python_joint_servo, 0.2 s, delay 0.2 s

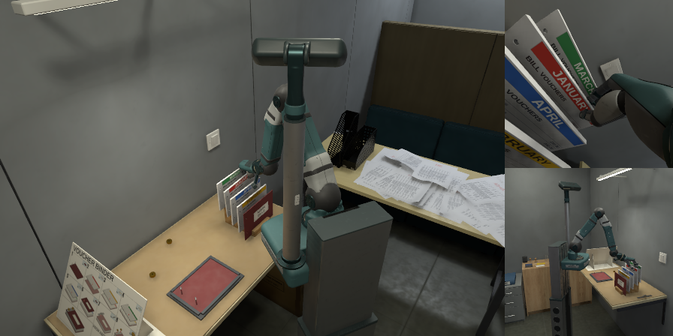R joints -10 30 135 -45 -25, 566 91 234, 46 -18 -87, 81 49 32, 1, tips 14 39 123, 21 54 125, 5 56 125. Torso joints 879. Base. Camera -771 536 1188, 79 -28 -54, -36 -93 -4
arm.servo_j([-0.179, 0.524, 2.358, -0.787, -0.437])
arm.gripper.move(0.001)
arm.move_thumb(0.014, 0.039, 0.123)
arm.move_index(0.021, 0.054, 0.125)
arm.move_middle(0.005, 0.056, 0.125)
torso.move(0.879)
base.move(0.000, 0.000, 0.000)

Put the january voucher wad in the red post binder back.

arm.servo_j([-0.185, 0.340, 2.232, -0.236, -0.459])
arm.gripper.move(0.000)
arm.move_thumb(0.021, 0.074, 0.104)
arm.move_index(0.019, 0.030, 0.113)
arm.move_middle(0.005, 0.043, 0.118)
